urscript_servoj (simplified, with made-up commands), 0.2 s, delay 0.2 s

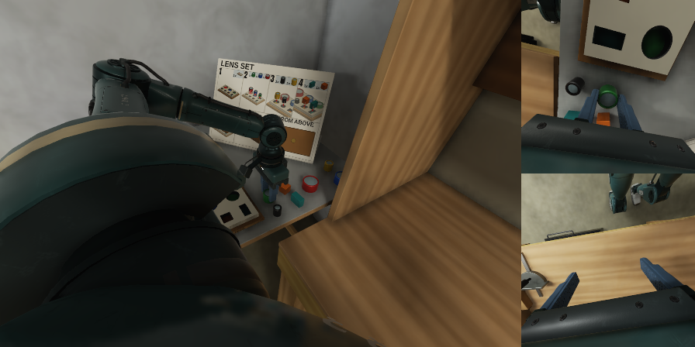R joints 126 70 -114 138 -75 88 -115, 297 -251 1071, 0 -1 -100, 0 100 -1, 110. L joints 82 87 -106 111 81 -68 22, 336 435 881, -1 0 -100, 6 100 0, 34. Torso joints 443. Base. Head 57 43. Camera 74 70 1376, 40 62 -68, 84 -54 0
right: servoj([2.2003, 1.2188, -1.9929, 2.4101, -1.3048, 1.5432, -1.9995])
right: rq_move(0)
left: servoj([1.4274, 1.5253, -1.8539, 1.9428, 1.4065, -1.1892, 0.3867])
left: rq_move(177)
set_torso([0.443])
set_base([0.000, 0.000, 0.0000])
set_head([1.0003, 0.7504])

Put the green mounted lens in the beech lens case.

left: servoj([1.4655, 1.5672, -1.7982, 1.9875, 1.4371, -1.2791, 0.3766])
left: rq_move(189)
set_base([0.000, 0.000, 0.0002])
set_head([0.9992, 0.7502])
